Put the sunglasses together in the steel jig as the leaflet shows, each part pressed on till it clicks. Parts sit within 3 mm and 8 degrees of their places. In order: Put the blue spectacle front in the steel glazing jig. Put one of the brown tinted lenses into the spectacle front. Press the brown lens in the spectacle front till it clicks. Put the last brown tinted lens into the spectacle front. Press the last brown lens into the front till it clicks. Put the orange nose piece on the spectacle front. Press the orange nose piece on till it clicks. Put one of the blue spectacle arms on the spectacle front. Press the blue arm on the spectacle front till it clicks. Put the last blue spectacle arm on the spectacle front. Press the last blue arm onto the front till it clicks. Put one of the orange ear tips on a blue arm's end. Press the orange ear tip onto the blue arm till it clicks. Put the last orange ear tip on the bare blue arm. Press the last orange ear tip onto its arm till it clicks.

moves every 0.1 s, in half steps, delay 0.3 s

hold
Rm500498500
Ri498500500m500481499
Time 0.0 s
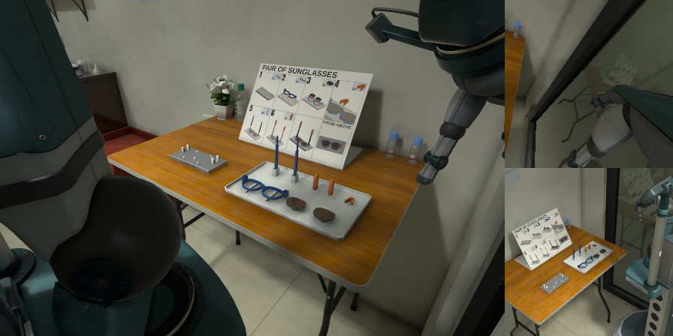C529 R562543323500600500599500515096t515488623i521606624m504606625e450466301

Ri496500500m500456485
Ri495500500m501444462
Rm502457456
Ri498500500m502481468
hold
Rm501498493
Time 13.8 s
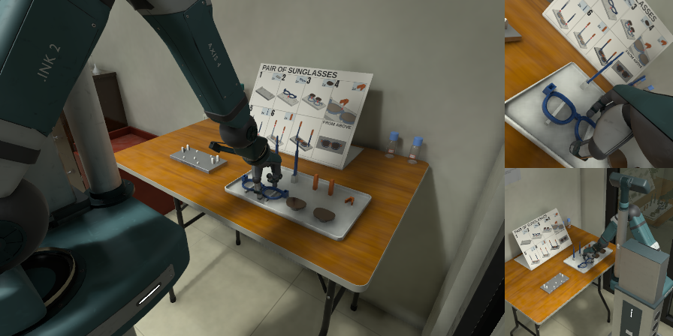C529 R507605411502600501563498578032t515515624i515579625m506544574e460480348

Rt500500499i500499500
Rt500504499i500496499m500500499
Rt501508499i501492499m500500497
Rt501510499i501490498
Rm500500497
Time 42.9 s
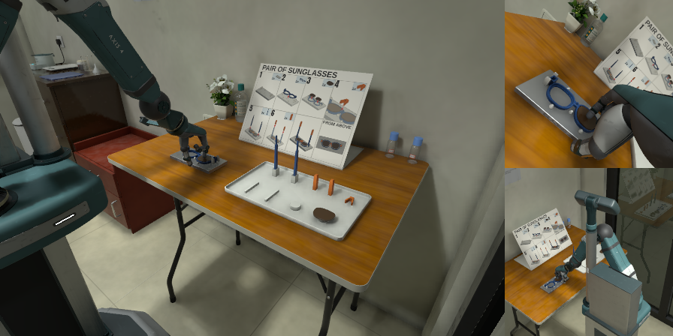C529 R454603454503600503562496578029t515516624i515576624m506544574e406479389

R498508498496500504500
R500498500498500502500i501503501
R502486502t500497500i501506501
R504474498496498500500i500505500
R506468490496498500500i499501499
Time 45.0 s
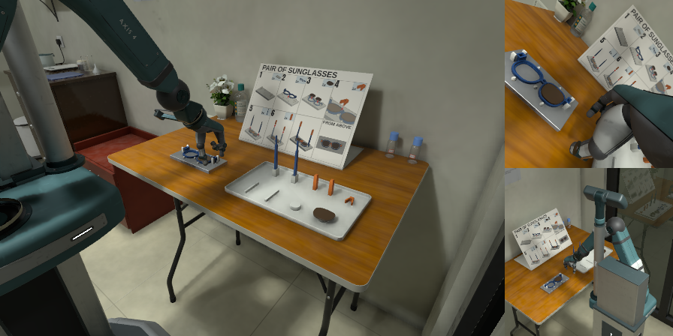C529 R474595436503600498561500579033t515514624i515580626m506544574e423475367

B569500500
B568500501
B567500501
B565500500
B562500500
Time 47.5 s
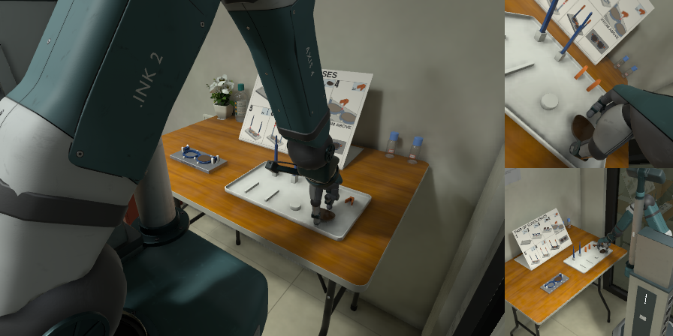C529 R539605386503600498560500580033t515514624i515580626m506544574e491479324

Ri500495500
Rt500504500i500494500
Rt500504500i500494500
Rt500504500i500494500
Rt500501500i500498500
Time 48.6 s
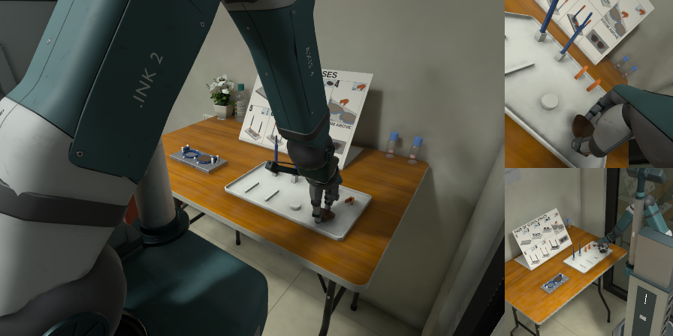C529 R539605386503600498560500580022t515520624i515571626m506544573e491479324

Rm500500497
hold
R500498500t500511498m500500497
R500484500
R502468502
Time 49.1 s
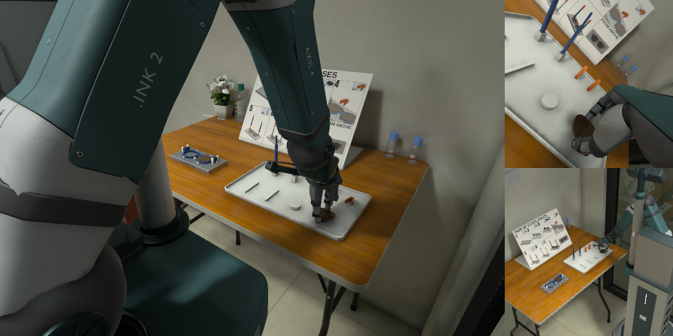C529 R539605386503600498560500580022t515521624i515570625m506544568e491479324

R512462508m500500497
R525464519500502500500
R535474527
R537484529
R525492519
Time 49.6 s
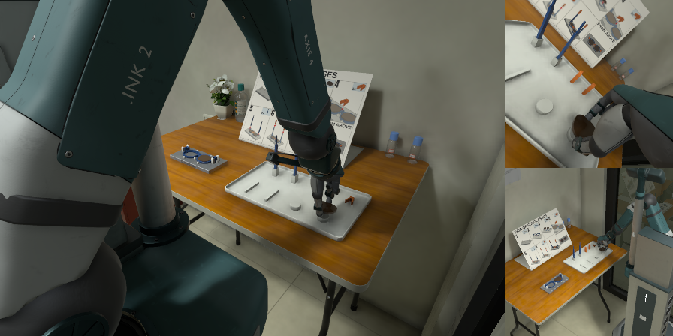C529 R540600387503600498561500580022t515521624i515570625m506544565e489477321

R510496506
hold
hold
hold
hold
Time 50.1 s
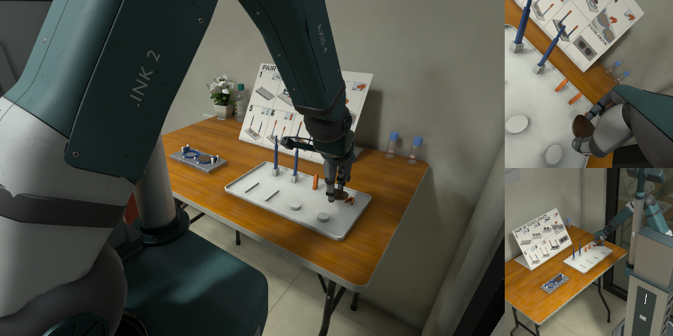C529 R547596392503600497561500579022t515521624i515570625m506544563e491479323

B499500500
R500500500 B493500500
B484500500
R498500502500500500500 B476500500
B468500500
B461500500
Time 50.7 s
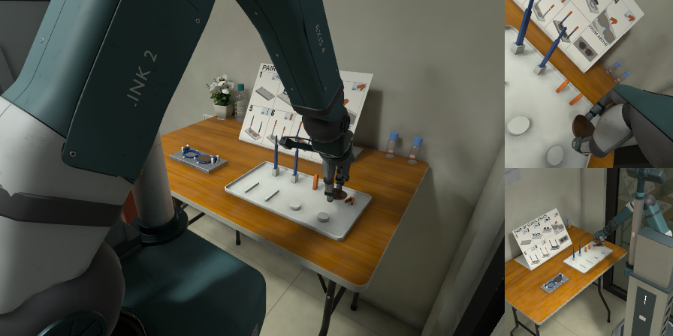C529 R545596393503600498561500579022t515521624i515570625m506544563e490479323

B454500500
B447500500
B442500499
B438500499
B434500500
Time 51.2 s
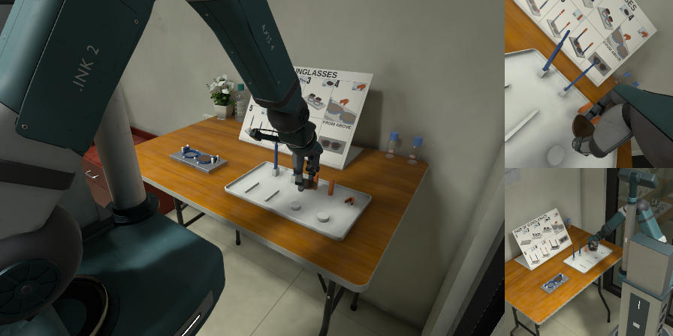C529 R529596406503600498561500579022t515521624i515570625m506544563e475479335

B431500500
B430500500
B430500500
B430500500
B431500499
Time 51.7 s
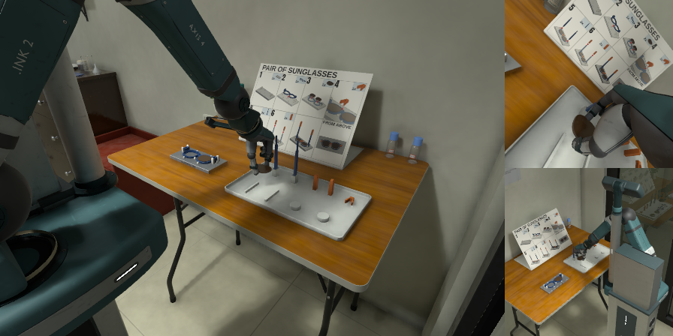C529 R501596427503600498562500579022t515521624i515570625m506544563e448479356

B433500499
B437500500
B442500500
B447500500
B452500500
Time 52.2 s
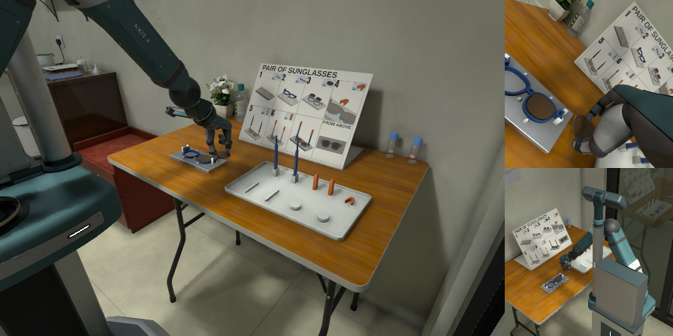C529 R472596450503600498562500579022t515521624i515570625m506544563e418479379

B459500500
B466500500
B474500500
B482500500
B491500500
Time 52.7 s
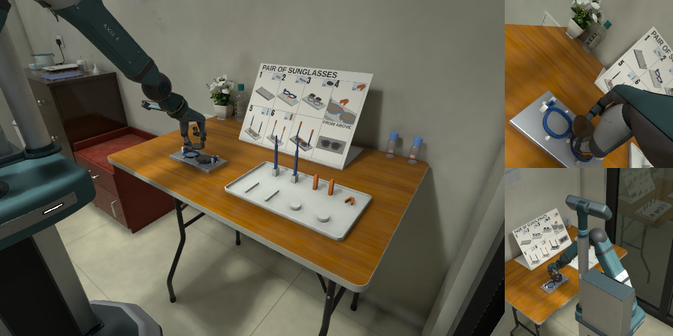C529 R450596467503600498562500579022t515521624i515570625m506544563e394479398

hold
hold
hold
hold
hold
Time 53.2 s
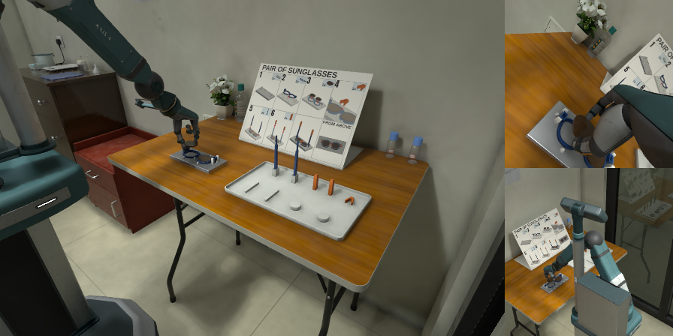C529 R446596470503600498562500579022t515521624i515570625m506544563e390479401

hold
R496510500
R492520502
R494522502
R498518500
R500518500
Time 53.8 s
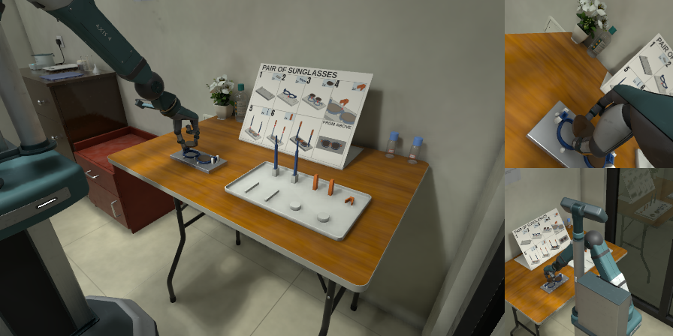C529 R445596470503600498562500579022t515521624i515570625m506544563e390479401

R500518500t500508499i501491499m500501500
Rt500503500i500497500
Rt500499500i500501500m500499500
Rt500497500i500503500m500499500
Rt500495500i500505500
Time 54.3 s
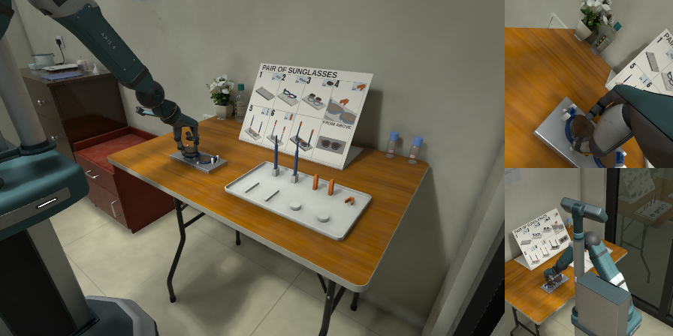C529 R445602470503600498561500579022t515521624i515570626m506544563e392481404

hold
Rt500499500
Ri500502500m500500505
Rt501501500m500500507
Rm500501507
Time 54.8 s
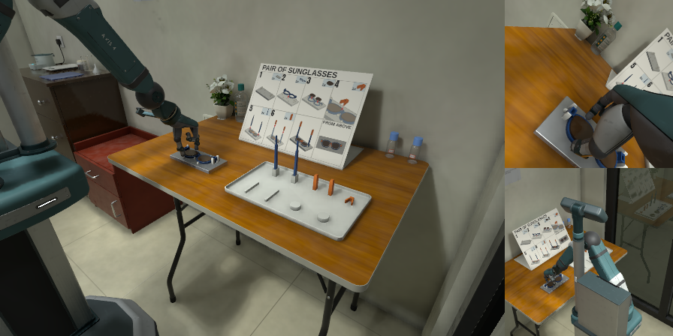C529 R445602470503600498561500579029t514516624i515575626m506544563e392481404

Rm500500506
R500494500m500500505
R498488498
R490490488
R483496475
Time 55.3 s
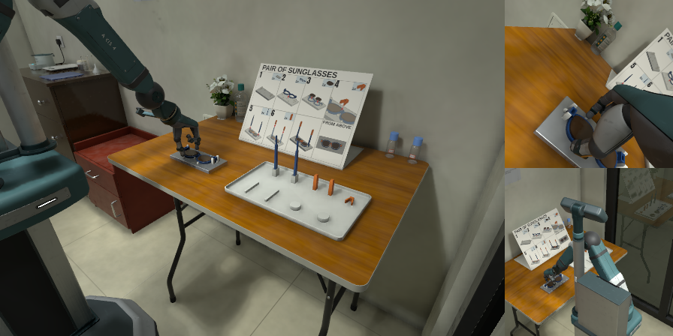C529 R445602470503600498561500579029t515516624i515577626m506544571e392481404

R481498471
R483498473
R489500484
hold
hold
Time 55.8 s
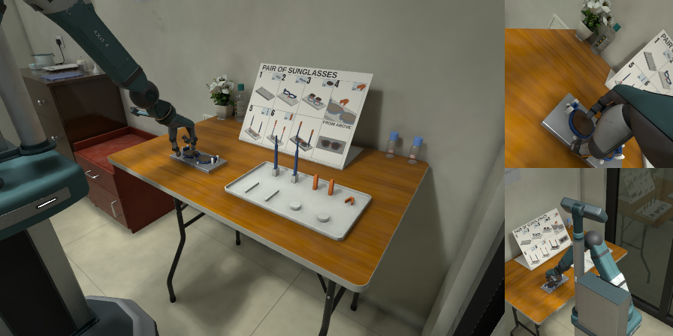C529 R442600466503600498562500579029t515516624i515577626m506544574e390479401

hold
R500502500
R498506500
R498512498
R498520498
R498526496
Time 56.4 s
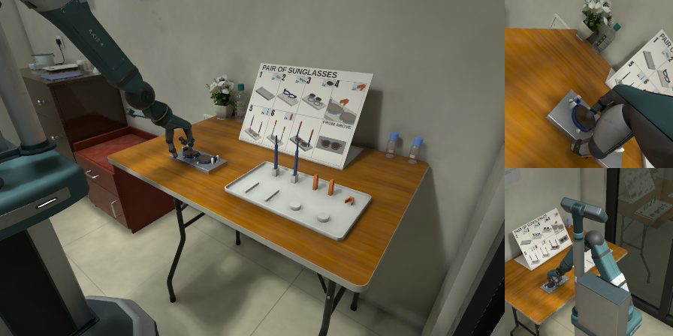C529 R440601464503600498562500579029t515516624i515577626m506544574e389478400

R498532494i501501500
R498532494
Ri501502500
Ri501503501
hold
